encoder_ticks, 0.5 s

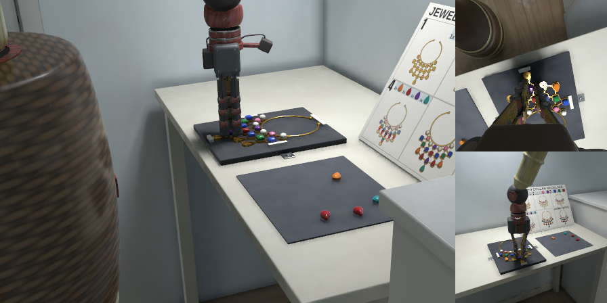R joints -35 48 34 71 0 27 -122, 545 359 819, 0 0 -100, 41 91 1, 12. Torso joints 374. Camera 57 -674 1246, 39 83 -39, 89 -44 -6
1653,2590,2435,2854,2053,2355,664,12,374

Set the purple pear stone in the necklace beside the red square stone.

1653,2610,2432,2838,2054,2355,663,0,373
